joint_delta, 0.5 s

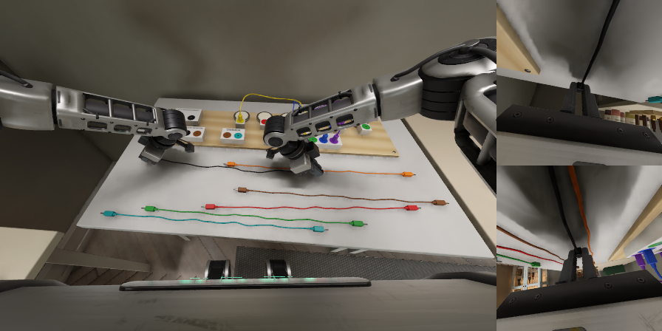R joints 89 19 -124 94 82 -101 -5, 394 -221 33, -8 -70 -71, 99 -12 0, 12. L joints 90 35 -125 94 62 -93 -30, 458 330 32, 8 70 -71, -99 12 0, 12. Torso joints 384. Base. Head -1 55. Camera 113 -1 465, 57 -1 -82, -1 -100 0

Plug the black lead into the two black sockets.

R644497600492647491496488 L628571609510644456396488 B500500500
